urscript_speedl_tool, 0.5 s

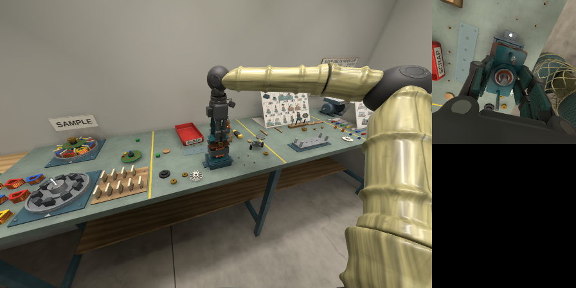R 10 317 567, 0 100 0, 33 0 -95, 48. Base. Head -15 33. Camera 478, 0 54 84, 100 0 0

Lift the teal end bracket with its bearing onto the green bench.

speedl(in_tool([0.001, 0.001, -0.110, 0.00, 0.00, 0.00]), a=5)
rq_move(169)
set_base([0.000, 0.000, 0.000])
set_head([0.00, 0.00])
